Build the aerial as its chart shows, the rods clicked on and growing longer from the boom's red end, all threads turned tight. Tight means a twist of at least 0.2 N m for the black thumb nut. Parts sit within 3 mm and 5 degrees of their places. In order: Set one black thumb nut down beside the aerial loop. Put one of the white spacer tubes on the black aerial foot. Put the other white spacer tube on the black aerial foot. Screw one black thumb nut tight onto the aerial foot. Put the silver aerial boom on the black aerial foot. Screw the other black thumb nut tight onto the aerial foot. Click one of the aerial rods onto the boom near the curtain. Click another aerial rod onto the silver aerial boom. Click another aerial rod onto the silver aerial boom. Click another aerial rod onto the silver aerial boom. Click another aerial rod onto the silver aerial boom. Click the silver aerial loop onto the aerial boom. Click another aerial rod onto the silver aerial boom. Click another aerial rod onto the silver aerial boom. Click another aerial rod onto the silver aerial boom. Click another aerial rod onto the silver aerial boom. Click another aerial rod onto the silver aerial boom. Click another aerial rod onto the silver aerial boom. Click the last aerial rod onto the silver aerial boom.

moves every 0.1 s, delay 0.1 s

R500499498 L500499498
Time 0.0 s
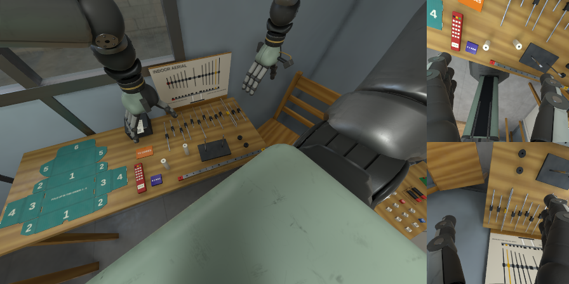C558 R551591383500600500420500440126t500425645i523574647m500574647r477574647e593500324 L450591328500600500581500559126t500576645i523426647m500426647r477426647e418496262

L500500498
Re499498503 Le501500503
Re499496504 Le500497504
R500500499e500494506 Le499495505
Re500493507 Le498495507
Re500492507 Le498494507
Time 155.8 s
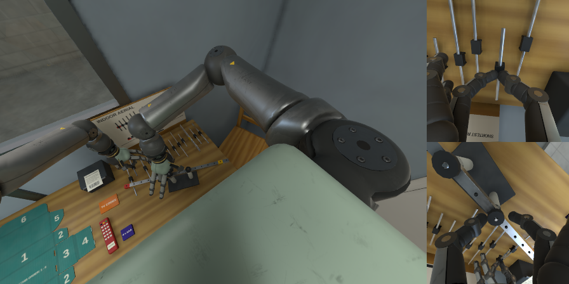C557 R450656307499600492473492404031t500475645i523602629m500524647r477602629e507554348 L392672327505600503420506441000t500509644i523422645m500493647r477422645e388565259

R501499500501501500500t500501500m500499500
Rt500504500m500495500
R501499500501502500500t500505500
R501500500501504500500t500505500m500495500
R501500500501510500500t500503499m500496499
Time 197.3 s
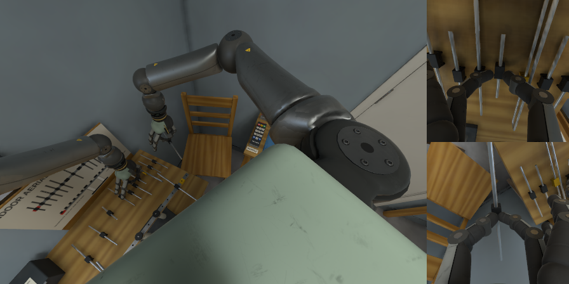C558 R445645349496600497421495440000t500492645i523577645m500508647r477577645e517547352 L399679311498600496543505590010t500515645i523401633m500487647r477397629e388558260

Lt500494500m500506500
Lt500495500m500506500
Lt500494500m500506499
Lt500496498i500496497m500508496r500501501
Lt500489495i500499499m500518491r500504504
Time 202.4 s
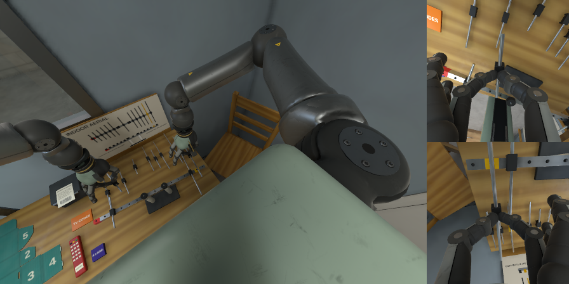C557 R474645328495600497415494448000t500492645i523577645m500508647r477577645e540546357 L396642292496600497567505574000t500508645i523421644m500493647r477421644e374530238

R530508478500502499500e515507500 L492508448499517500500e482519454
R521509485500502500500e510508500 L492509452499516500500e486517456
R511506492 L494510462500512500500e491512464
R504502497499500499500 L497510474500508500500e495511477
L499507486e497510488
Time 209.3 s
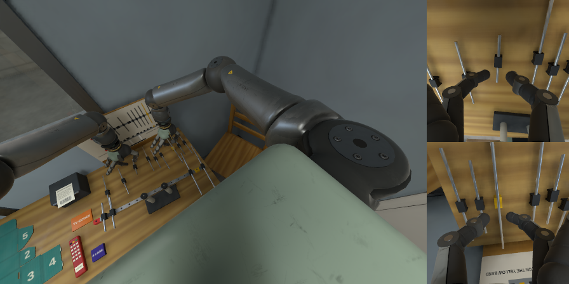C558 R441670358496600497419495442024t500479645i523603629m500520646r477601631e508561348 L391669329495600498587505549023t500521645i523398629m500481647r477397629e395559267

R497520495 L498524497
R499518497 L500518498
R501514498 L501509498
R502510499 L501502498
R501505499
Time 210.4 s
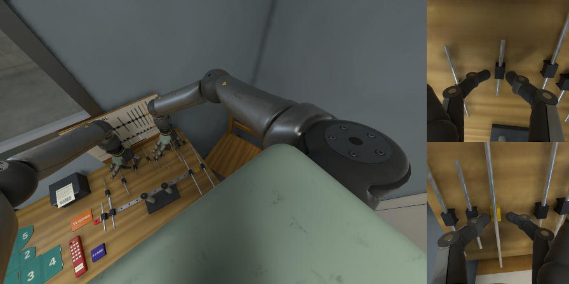C558 R440681357496600497420495441022t500480645i523603629m500519646r477601631e505568344 L390679329496600497585505552020t500520645i523398629m500482647r477397629e399567268

Rt500504500m500496500r500502498 Lt500496500m500505500
Rt500504500m500496500 Lt500496500m500505500
Rt500504500m500496500 Lt500496500m500505500
Rt500504500m500496500 Lt500496500m500505500
Rt500504500m500496500 Lt500496500m500505500
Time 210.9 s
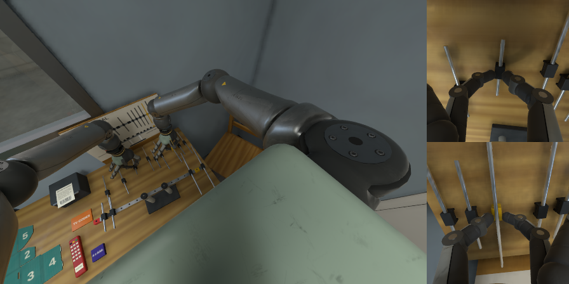C558 R440681357496600497420495441009t500486645i523603629m500513646r477600631e504568344 L390679329496600497585505552006t500514645i523398629m500490647r477397629e399567268

Rt500504500m500496500 Lt500496500m500505500
Rt500504500m500496500 Lt500496500m500505499
Rt500499500m500495500 Lt500495500m500504499
Rm500495500
Rm500494500 L501500499t500499500
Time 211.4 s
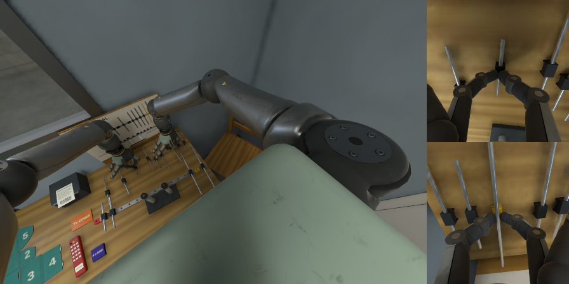C558 R439680357496600497420495441004t500488645i523603629m500510647r477600631e504568344 L390679329496600497585505552000t500510645i523398629m500493647r477397629e398567268

Rt500504499m500495498r500502498 Lt500497498i500501502m500508496r500501501
Rt500509497i500497502m500490494r500499500 Lt500493496i500505504m500514493r500504504
Rt500513495i500494505m500484491r500496503 Lt500490495i500506505m500518491r500508506
Ri500494505r500494504 Li500509507r500507506
Ri500494505r500495503 Li500506504r500506505
R501496499i500494505r500498502 L501496499i500503502r500507505
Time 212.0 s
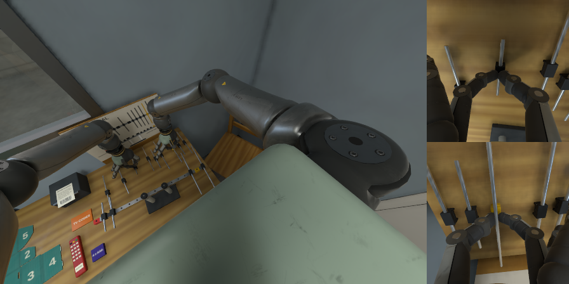C557 R439680357496600497420495441000t500491644i523598633m500507646r477593637e504568344 L390679329496600497585505552000t500510645i523407637m500494647r477404635e399567268

R501487499i500493505 L501488499
R499477498i500494504r500501499e499485504 L500476498
R496469496e498480503 L500465494i500498499r500505503
R495464495i500496503r500498501e497480503 L500459487
R496461496i500496502r500496502e501478503 L498458477r500505503
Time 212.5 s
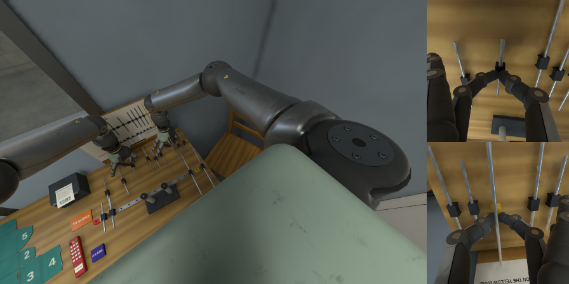C558 R438670356496600497420495441000t500491644i523589640m500507646r477589640e506559346 L390668328496600498585505552000t500510645i523413641m500494647r477413641e391557263

R500462498i500497502r500495503 L498463468500500499500
R500461499 L497469461
R501464499i500499501r500496502 L497476456500501499500
R501469499i500500499 L497481453
R506475494i500502499 L497484452500500499500
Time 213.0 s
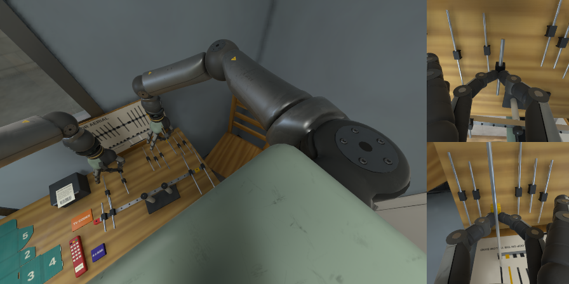C558 R438652356495600497420495441000t500491644i523586642m500507646r477584643e509550349 L389652311497600498586504552000t500510645i523411640m500494647r477416643e378546248

R514481485i500503498r500498501 L497486451500500499500
R526489475500501499500 L497486452500500499500
R535495467500502499500 L497485452500500499500
R540499462501503499500 L497486451500500499500
R541501461501503498500e523499507 L497487451500501499500
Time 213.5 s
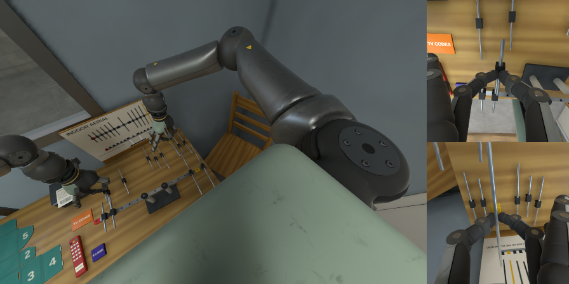C557 R448644347496600498419496442000t500491644i523586642m500507646r477581644e519545353 L387645285498600499586502551000t500510645i523411640m500494647r477416643e367541223

R540502461500503498500e519497505 L497492452
R540503461500503498500 L496499452500500499500
R540504462500503498500e514499503 L498508462
R540504462500503499500e509492501 L500516479
R535505467500502499500 L500516492
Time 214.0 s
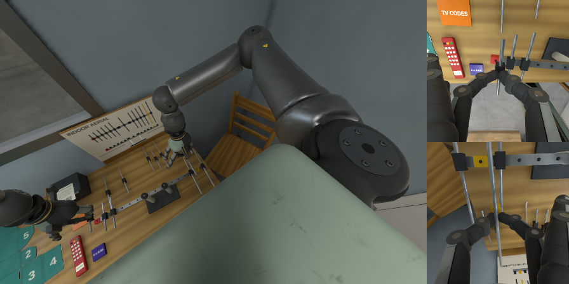C557 R469646326499600500415499447000t500491644i523586642m500507646r477580644e530545357 L385643261500600500586500551000t500510645i523411640m500494647r477416643e364542198

R527507476500502499500
R518508485 L501501500
hold
hold
R501499499
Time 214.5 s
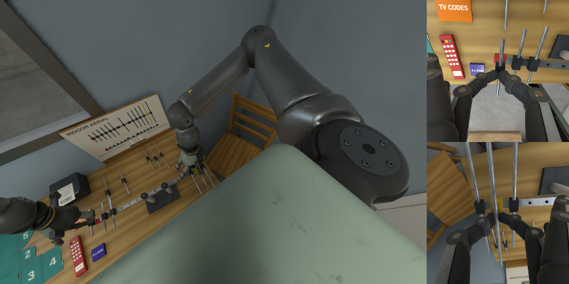C557 R481649315500600500414500449000t500491644i523586642m500507646r477580644e532546357 L384648259500600500586500551000t500510645i523411640m500494647r477416643e364544197

hold
hold
hold
R501500500 L502499501
hold
R502500500
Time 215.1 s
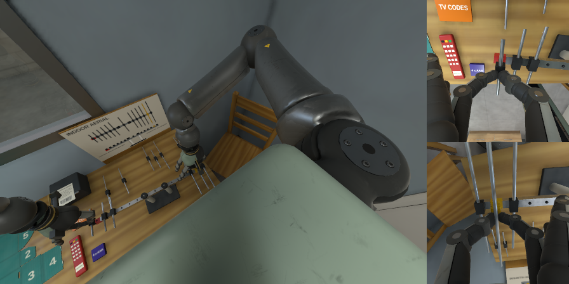C557 R481649315500600500414500449000t500491644i523586642m500507646r477580644e532546357 L384648259500600500586500551000t500510645i523411640m500494647r477416643e364544197

hold
hold
R501503500499500502500 L501503502499501501500
R501507500498500503500 L500507504499502503500
R502509501498501503500 L500509504499502503500
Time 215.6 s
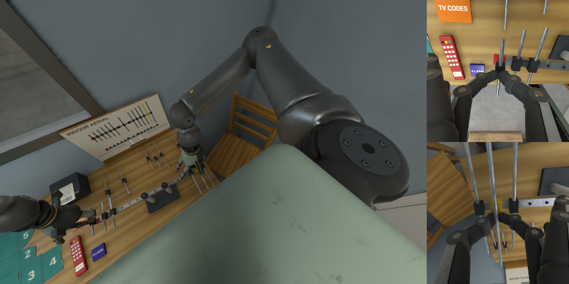C557 R481650315498600498414497449000t500491644i523587642m500507646r477580644e535548357 L384649260498600499587502550000t500510645i523411640m500494647r477416643e364544200

R501508501499501503500 L500509502499501502500
R501506499 L500507500
R501504499 L501505499
R501503499 L501504499
R501504499 L501504500
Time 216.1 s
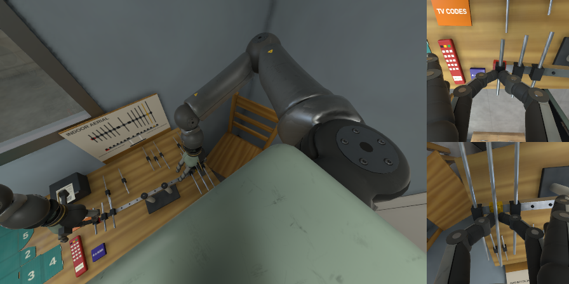C557 R481654315495600497414495450000t500491644i523587642m500507646r477580644e537550357 L384653261496600498587504549000t500510645i523411640m500494647r477416643e364546202

R501507500 L501506500
R501510500 L501510500
R501514500 L501513500
R501516500 L501516500
R501517500 L501517499
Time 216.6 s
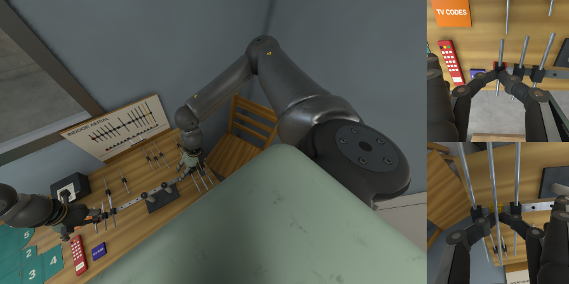C557 R479655317495600498414494450000t500491643i523587642m500508646r477580644e535552359 L382654262495600499587505549000t500508644i523411640m500492646r477416643e362547205

hold
hold
R500515500 L500515499499500499500
R500511500 L500511499e501502504
R500505500 L500505499
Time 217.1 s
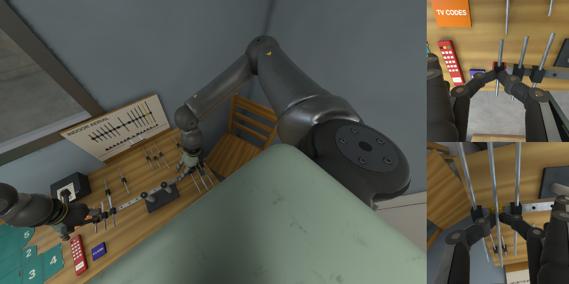C557 R479655317495600498414495450000t500491643i523587642m500508645r477580644e535552359 L382654263495600499587505549000t500508643i523411640m500492646r477416643e362547205

R500501500 L500501499
R501497500 L501497499
R501497500 L501497499
hold
L502497500
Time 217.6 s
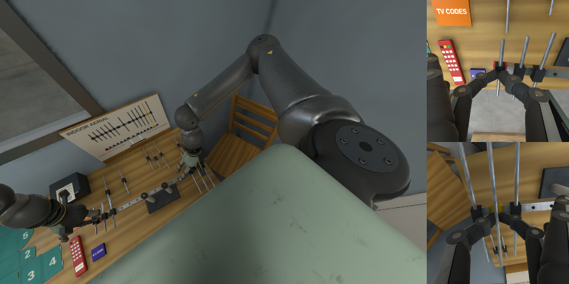C557 R481654315496600497414495450000t500491644i523587642m500507646r477580644e537551357 L384653261496600498587504549000t500510645i523411640m500494647r477416643e364546203

hold
Ri500503498r500499500 Lt500490496m500517491r500501500
Rt500504498i500504497m500491495r500505497 Lt500495497i500496497m500510494r500496497
Rt500495500i500507495m500503499r500514492 Lt500505499i500492494m500497498r500489493
Rt500488501i500512491m500512500r500517490 Lt500511500m500488499r500487491
Rt500487501i500512491m500514501r500513491 Lt500512501i500489491m500486501r500487491
R501500499m500510501r500508494 Lm500489501r500489492
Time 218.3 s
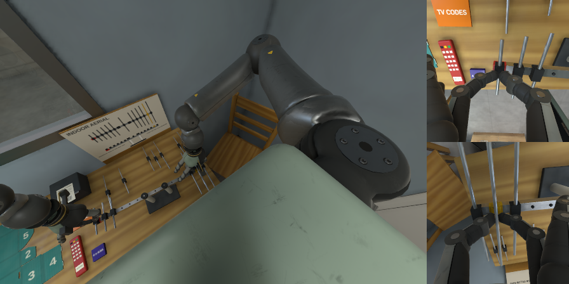C557 R481654315495600498414495450005t500487644i523591639m500510645r477592638e537551357 L384653261496600498587504549004t500513644i523405636m500491645r477408637e364545203

Rt500496500
Ri500504497 Lt500502500
Ri500504496r500504496
Ri500504496r500504496 L501500499r500498498
hold
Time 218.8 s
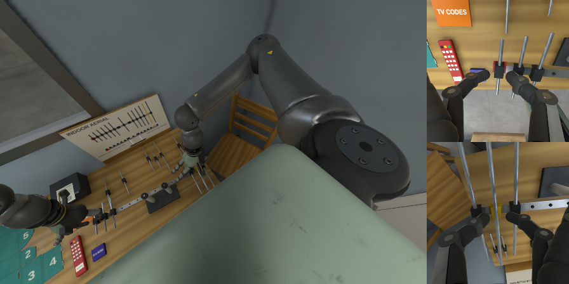C557 R481654315495600498414495450023t500479645i523599632m500520646r477599633e537551357 L384653261496600498587504549023t500521645i523398629m500480646r477399631e364545203

R501498499
R501496499 L501498500
R501494500 L501495500
R501490501e500491501 L501491501
R499481504e502485500 L503486508
